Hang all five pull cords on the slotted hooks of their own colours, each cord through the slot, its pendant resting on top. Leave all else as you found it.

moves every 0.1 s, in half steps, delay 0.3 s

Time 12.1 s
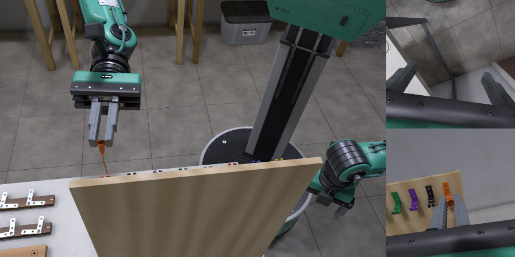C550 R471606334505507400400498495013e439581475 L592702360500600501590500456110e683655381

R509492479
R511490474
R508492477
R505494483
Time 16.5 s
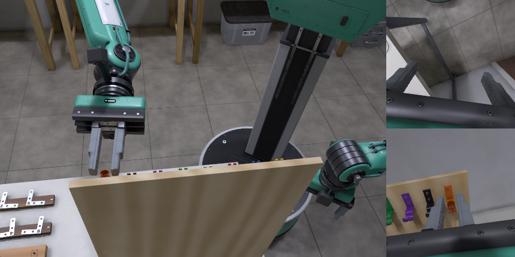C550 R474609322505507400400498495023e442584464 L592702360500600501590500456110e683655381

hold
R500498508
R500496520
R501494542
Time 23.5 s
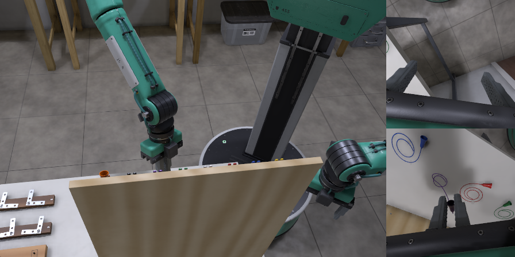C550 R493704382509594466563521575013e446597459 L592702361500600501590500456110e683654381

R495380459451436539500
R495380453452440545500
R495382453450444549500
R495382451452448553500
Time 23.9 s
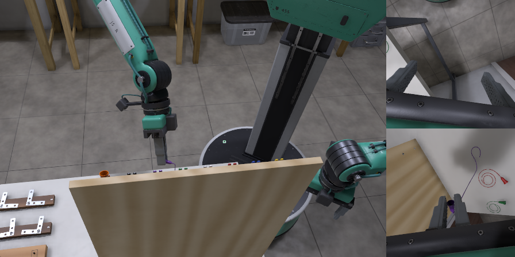C550 R492677374515580441509558581013e441583470 L592702361500600501590500456110e683655381

R496380449450454558500
R499380446449458562500
R499380441449462565500
R500380436449470568500
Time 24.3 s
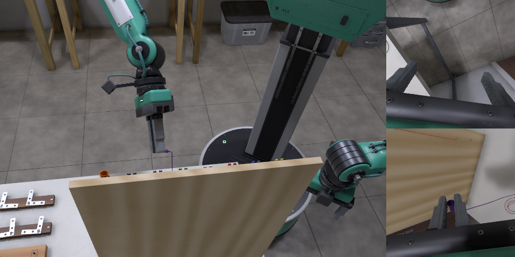C550 R491651363517559421453575547013e439576478 L592702361500600501590500456110e683654381

R504382432448476569500
R507394435449480570500
R507410443453486569500e508508463
R506432456463492553500
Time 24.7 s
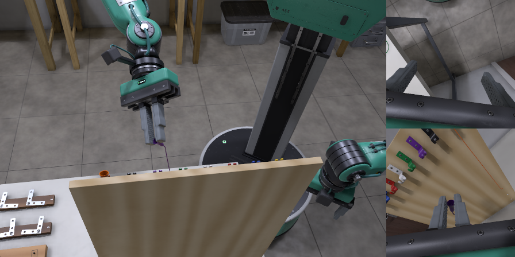C550 R491625350517534407413549502013e439574478 L592702361500600501590500456110e683654381

R506454470474498536500
R504476484485500522500
R503492494495500509500
hold
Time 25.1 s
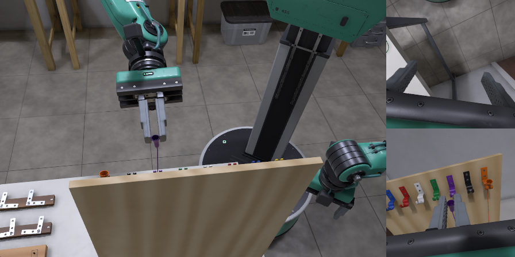C550 R492608338516513402401506485013e440575472 L592703360500600501590500456110e683655381

hold
hold
hold
hold
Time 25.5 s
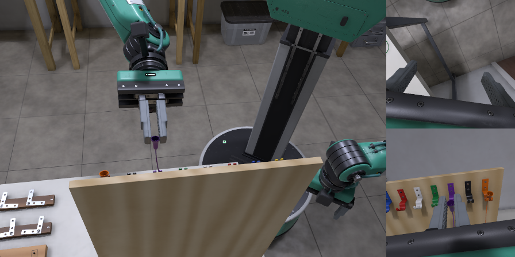C550 R492606336515507401401496484013e441575470 L592702360500600501590500456110e683655381

R503498500
R504496493
R505494486
R507494479
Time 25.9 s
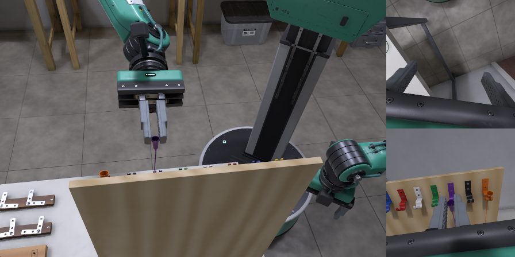C550 R492606336515507401401496485013e441575470 L592702360500600501590500456110e683655381

R507494476
R504496479
R504496484
R504496487
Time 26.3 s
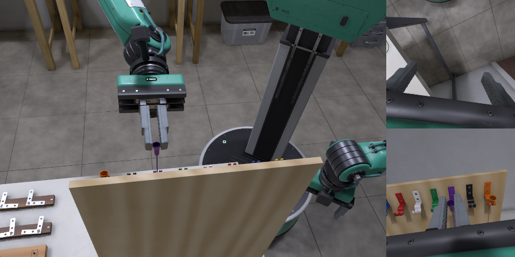C550 R493605332515507401401496484013e442575466 L592702360500600501590500456110e683655381

R504496487
R505500489
R504504490
R503508494
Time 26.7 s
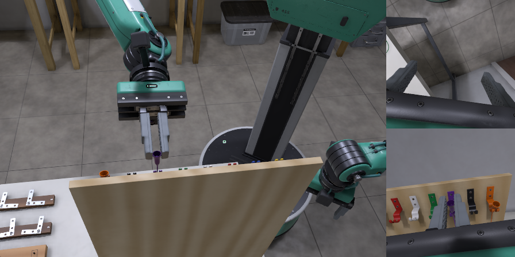C550 R493605328515507401401496485013e443575462 L592702360500600501590500456110e683655381

R501510499
R501512501
R501510501
R503508500
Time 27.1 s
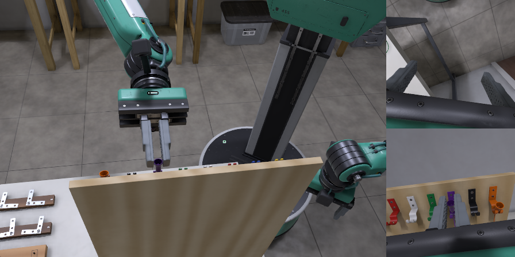C550 R494606325515508401401496485013e444576460 L592703360500600501590500456110e683655381

R503506500
R501504501
hold
hold
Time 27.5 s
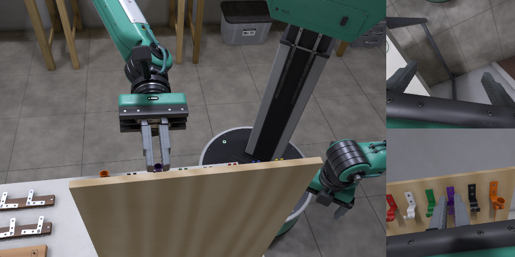C550 R494609325515507401401496484013e444578459 L592702360500600501590500456110e683655381

hold
hold
hold
hold
